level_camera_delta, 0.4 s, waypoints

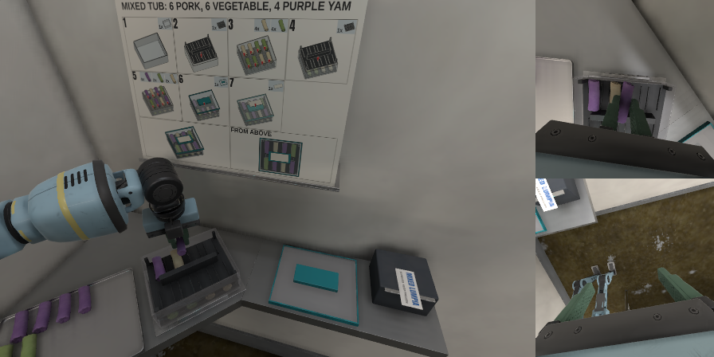R 410 362 61, 0 100 0, 97 0 -24, 110. L -219 479 413, -7 99 15, 93 0 38, 18. Base. Head 14 35. Camera 1385, 0 57 82, 100 0 0

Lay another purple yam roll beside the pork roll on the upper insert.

R500500500 L525532507501484500499 B500500500
